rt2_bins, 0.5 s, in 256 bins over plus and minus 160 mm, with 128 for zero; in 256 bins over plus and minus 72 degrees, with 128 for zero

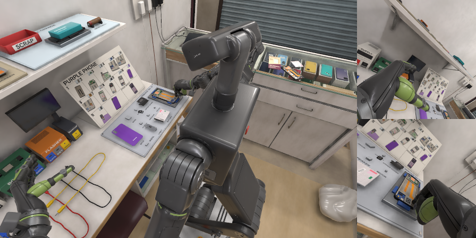R 372 -333 31, 33 -1 -94, 94 2 33, 0, tips 21 44 80, 17 48 125, 6 43 75, -10 40 66, -22 39 60. L 384 375 309, 30 -94 -17, -95 -28 -11, 96, tips 15 12 123, 21 -106 124, 4 -106 125, -13 -107 122, -28 -104 102. Base. Camera -57 413 773, 33 -58 -75, -88 -48 -1

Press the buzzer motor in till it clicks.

0 127 128 120 128 128 128 255 128 128 128 128 128 128 128 128 128 128 128 128 128 128 128 127 129 128 128 128 128 0 128 128 128 128 128 128 128 128 128 128 128 128 128 128 128 128 128 128
